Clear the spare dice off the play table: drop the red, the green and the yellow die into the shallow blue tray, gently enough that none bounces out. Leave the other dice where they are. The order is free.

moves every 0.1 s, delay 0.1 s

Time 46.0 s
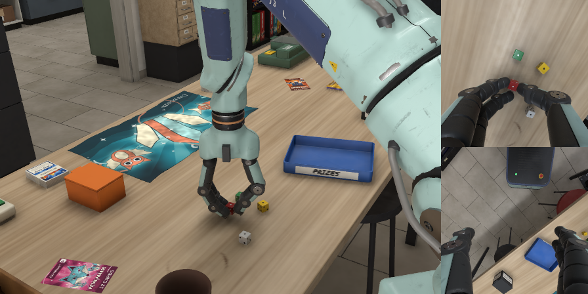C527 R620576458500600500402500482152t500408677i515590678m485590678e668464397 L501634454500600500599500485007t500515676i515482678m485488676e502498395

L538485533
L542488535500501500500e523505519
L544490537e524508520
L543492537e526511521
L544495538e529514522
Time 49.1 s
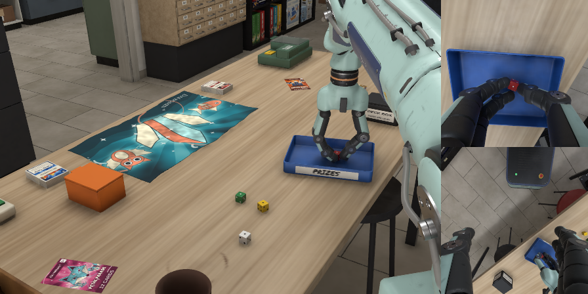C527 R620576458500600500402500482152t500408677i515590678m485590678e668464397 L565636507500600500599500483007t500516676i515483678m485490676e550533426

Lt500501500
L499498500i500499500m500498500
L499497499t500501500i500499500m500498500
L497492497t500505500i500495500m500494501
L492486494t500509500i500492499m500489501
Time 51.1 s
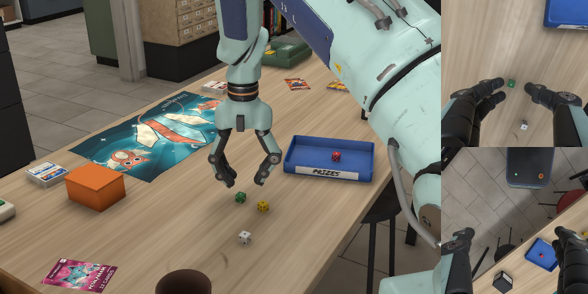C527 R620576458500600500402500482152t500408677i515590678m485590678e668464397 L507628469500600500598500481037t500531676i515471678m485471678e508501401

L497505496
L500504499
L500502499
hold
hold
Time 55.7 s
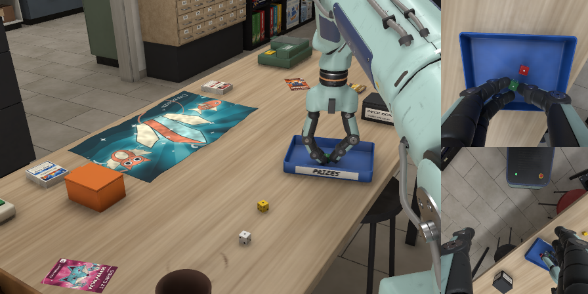C527 R620576458500600500402500482152t500408677i515590678m485590678e668464397 L558635501500600500598500480006t500516676i515483679m485490676e543524423

hold
hold
hold
Lt500496499i500508497
L500501500t500499500i500503499
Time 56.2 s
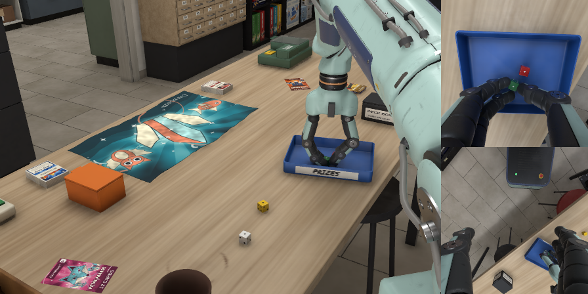C527 R620576458500600500402500482152t500408677i515590678m485590678e668464397 L558636501500600500598500480006t500516676i515484679m485490676e543526424

L500500500t500501500i500499500
Lm500499500
L500499500t500500499i500499500m500498500
L500497500t500501500i500499500
L499490499t500503500i500497500m500496500
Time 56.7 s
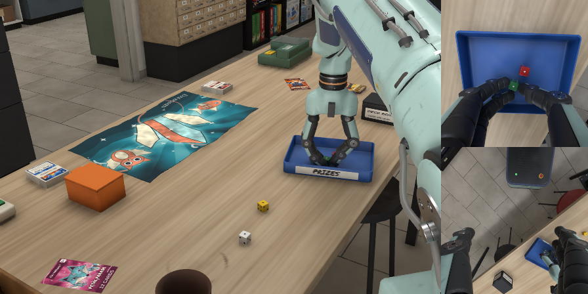C527 R620576458500600500402500482152t500408677i515590678m485590678e668464397 L558636501500600500598500479010t500518676i515482679m485489676e543525424

L496483496500499500500t500508500i500493499m500491501
L488477488500496500500t500510500i500491499m500487501e486475490
L479475479500492500500t500510500i500491499m500486501e478467485
L469481470499490500500i500494500m500490501
L463490465499489500500i500497500m500494501
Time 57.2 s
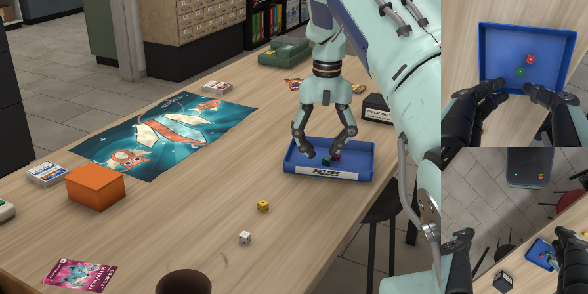C527 R620576458500600500402500482152t500408677i515590678m485590678e668464397 L551626495500600501599500487033t500529676i515472678m485475677e538515419

L460498462499488500500
L460502461500488500500
L461505461500488499500
L461507462499489500500
L463507465499490500500
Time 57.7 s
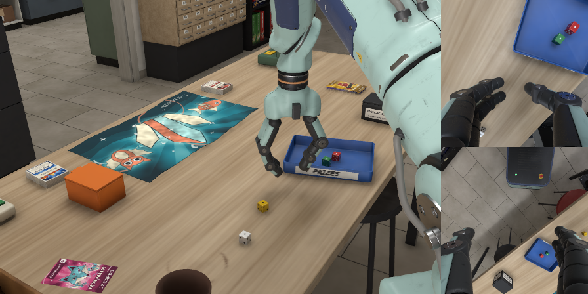C527 R620576458500600500402500482152t500408677i515590678m485590678e668464397 L531626475500600501600500508038t500531676i515470678m485471678e524500408

L466506468499490500500
L474503475500492500500
L482502482500495500500
L491503490499498500500
L497504495499499500500
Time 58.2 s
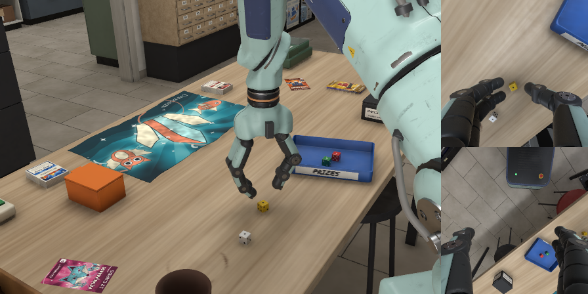C527 R620576458500600500402500482152t500408677i515590678m485590678e668464397 L516629462500600501598500522038t500531676i515470678m485471678e515495401

L501504499e497503501
hold
L500501500
hold
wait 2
L500506500t500497500i500503500m500503500
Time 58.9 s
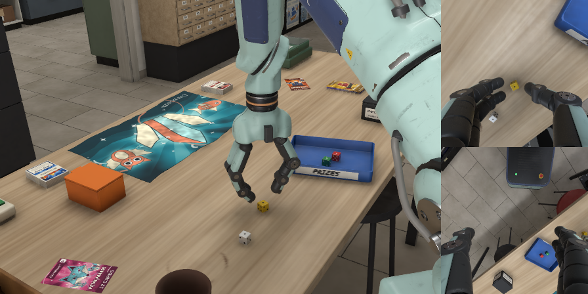C527 R620576458500600500402500482152t500408677i515590678m485590678e668464397 L516630461500600500598500522038t500531676i515470678m485471678e514496401

L500513500500499500500t500494500i500507500m500507500
L500515500t500491500i500510500m500510500
L500513501500499500500t500489500i500511500m500511500
L500509500t500499500i500501500m500501500
L500506499t500497499i500503499m500503499
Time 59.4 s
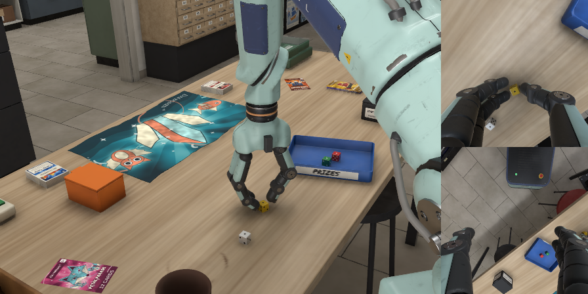C527 R620576458500600500402500482152t500408677i515590678m485590678e668464397 L516636462500600500597500523017t500520676i515481678m485482678e514499403

L500503500t500499500i500501500m500502500
L500502500t500496500i500504500m500505500
Lt500497501i500504501
L500501500t500499500i500504500m500501500
Lt500499499i500501499m500502499
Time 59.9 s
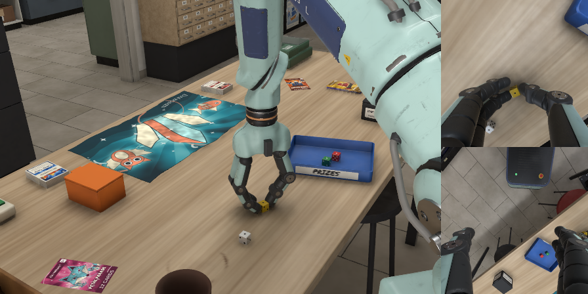C527 R620576458500600500402500482152t500408677i515590678m485590678e668464397 L516638462500600500597500523012t500519677i515484678m485484678e514500404

Lt500496498i500502498m500504498
Lt500493497i500503498m500506497
L501499500m500505498
L503494504m500506498
L506489509m500507498
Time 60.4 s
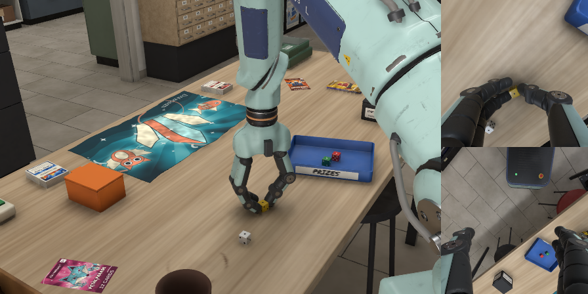C527 R620576458500600500402500482152t500408677i515590678m485590678e668464397 L516638462500600500597500523009t500517675i515487676m485484678e514501404

L513485518500498500500
L520484527500495500500t500496499
L526485535500494500500
L528488540500493500500
L529490542500493500500
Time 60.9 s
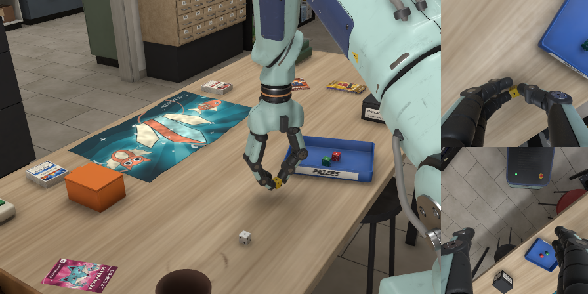C527 R620576458500600500402500482152t500408677i515590678m485590678e668464397 L526630475500600500595500530008t500517676i515488676m485484678e520501407

L530491542500493500500
L530493542500493501500
L530496542501492501500
L528498539501493500500e523532518
L526500537501494500500
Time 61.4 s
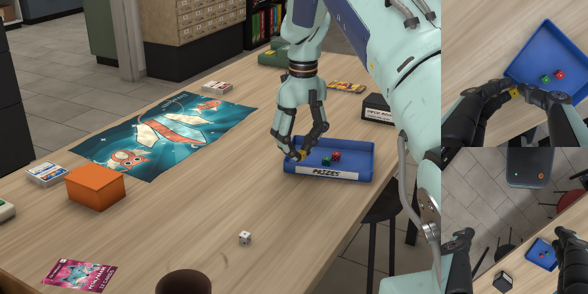C527 R620576458500600500402500482152t500408677i515590678m485590678e668464397 L542626496500600499590501543008t500517676i515488676m485484678e535513418

L523502534501494500500
L522504531501494500500
L517505526502495500500
L513506519504497500500
L508505513504498500500
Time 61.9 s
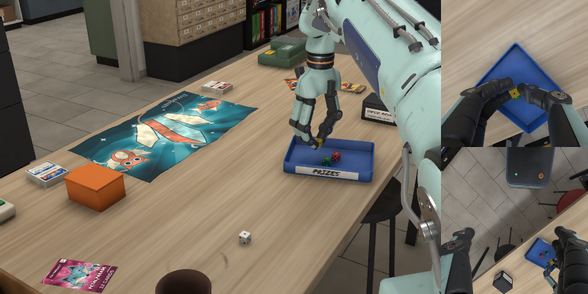C527 R620576458500600500402500482152t500408677i515590678m485590678e668464397 L553628512500600501586500552008t500517676i515488676m485484678e548533426

L504503506
L501501502
hold
hold
L500508500
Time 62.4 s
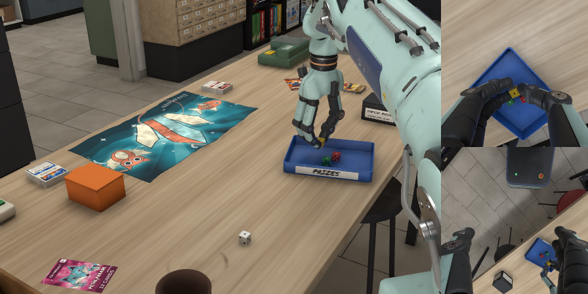C527 R620576458500600500402500482152t500408677i515590678m485590678e668464397 L555629514500600503585498553008t500517676i515488676m485484678e549536426

L500516500
L500519499501500500500
L500514500
L500508500
hold
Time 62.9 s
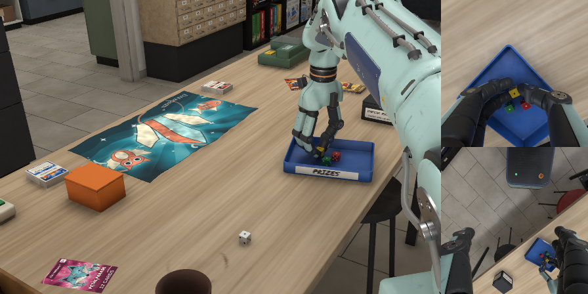C527 R620576458500600500402500482152t500408677i515590678m485590678e668464397 L555636514500600504585498553008t500517676i515488676m485484678e549539427

hold
hold
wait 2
Lt500498499m500504499
L500501500t500499500m500501500
L500500500t500501500i500499500m500499500
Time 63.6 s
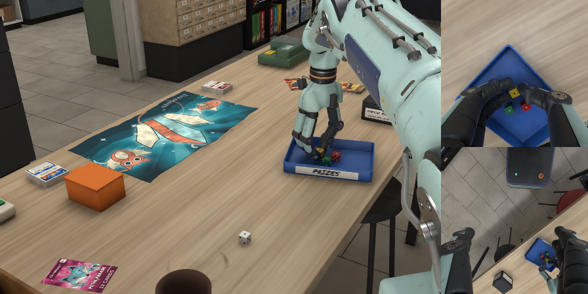C527 R620576458500600500402500482152t500408677i515590678m485590678e668464397 L555636514500600504585498553009t500517676i515488676m485483678e549540427

Lt500501500
L500499500t500501500i500498500m500499500
L500497500t500501500i500498500m500499500
L500489500t500505500i500494501m500495500
L500480500499500500500t500509500i500489501m500491499
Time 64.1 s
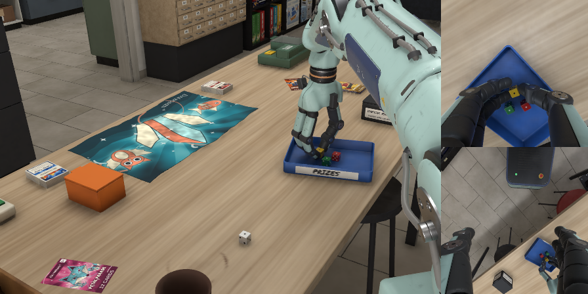C527 R620576458500600500402500482152t500408677i515590678m485590678e668464397 L554636514500600504585498553013t500519676i515486676m485481678e549540427

L500468500t500512500i500486501m500489499
L500458500t500513501i500485501m500488500
L500450499t500512500i500486501m500488500
L501450499t500512500i500487500m500488500
L501459500t500512500i500488500m500489500
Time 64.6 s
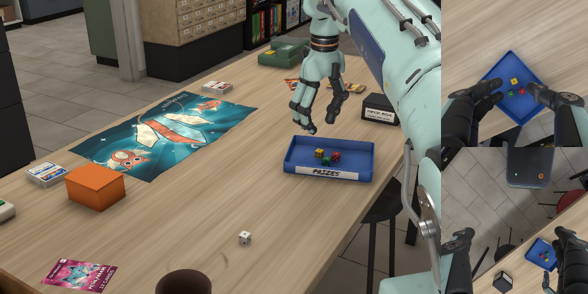C527 R620576458500600500402500482152t500408677i515590678m485590678e668464397 L555616514500600504585498553048t500537676i515466678m485465678e549530425

L500471500500500500500i500490500m500491500
L500485499
L500495499
hold
hold
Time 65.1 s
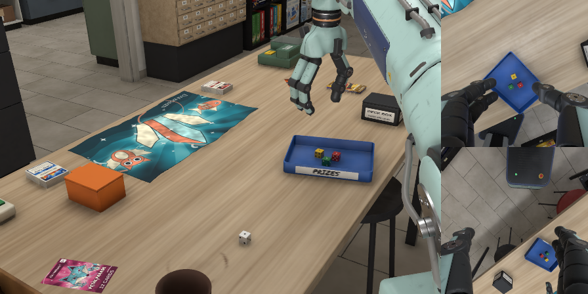C527 R620576458500600500402500482152t500408677i515590678m485590678e668464397 L555605514500600504585498552069t500546676i515455678m485455678e550523423

hold
hold
hold
hold
hold
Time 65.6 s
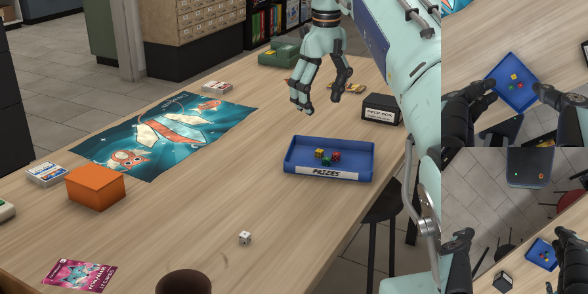C527 R620576458500600500402500482152t500408677i515590678m485590678e668464397 L555605514500600504585498553069t500546676i515455678m485455678e550524423

hold
hold
hold
hold
hold
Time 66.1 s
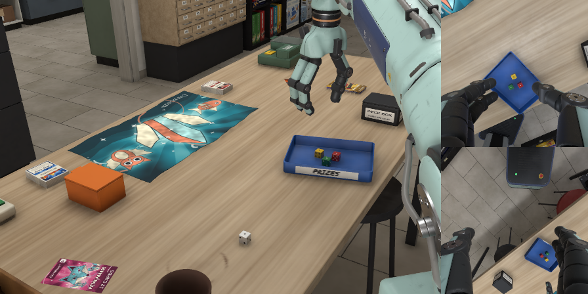C527 R620576458500600500402500482152t500408677i515590678m485590678e668464397 L555605514500600504585498553069t500546676i515455678m485455678e550524424

done
